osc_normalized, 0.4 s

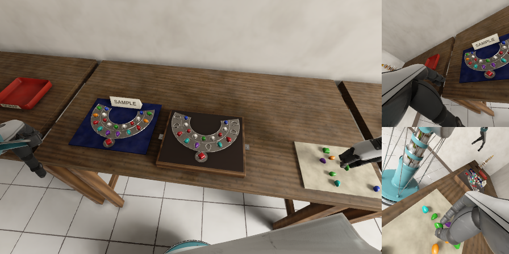R 267 -562 50, 0 1 -100, 23 97 1, 3, tips 15 33 124, 16 59 125, 6 43 72. L 412 302 200, 2 1 -100, -94 -34 -2, 96, tips 15 12 123, 21 -106 124, 4 -106 125. Base. Head -12 53. Camera 121 -16 594, 59 -13 -80, -21 -98 0

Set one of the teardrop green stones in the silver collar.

[0.324, 0.499, 0.106, 0.001, -0.003, -0.442, 0.97, 0.000, 0.000, 0.000, 0.000, 0.000, 0.000, 0.000, 0.000, 0.000, 0.000, 0.000, 0.000, 0.000, 0.000, 0.000, -1.00, 0.000, 0.000, 0.000, 0.000, 0.000, 0.000, 0.000, 0.000, 0.000, 0.000, 0.000, 0.000, 0.000, 0.000]
